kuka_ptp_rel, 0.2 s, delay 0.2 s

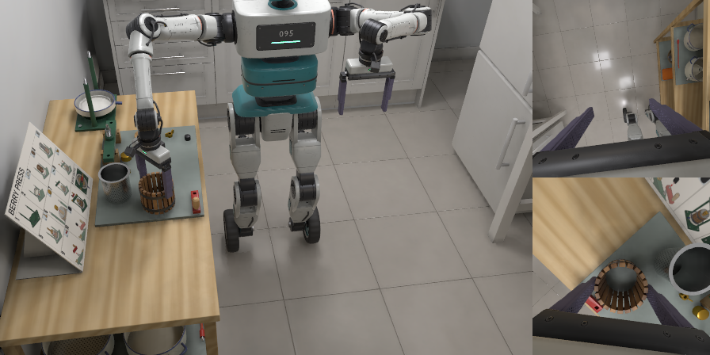R joints -56 132 17 76 -51 56 52, 492 -478 95, 0 0 -100, -77 -64 0, 111. L joints 114 34 -92 83 -71 103 -129, 492 181 334, 0 0 -100, 0 -100 0, 128. Torso joints 385. Base. Camera 1923 -364 1354, -74 13 -66, 16 99 1

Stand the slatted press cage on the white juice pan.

R: PTP_REL {A1 5.83, A2 0.32, A3 -0.71, A4 0.07, A5 0.74, A6 5.26, A7 -0.39}
R: GRIP(95.7)
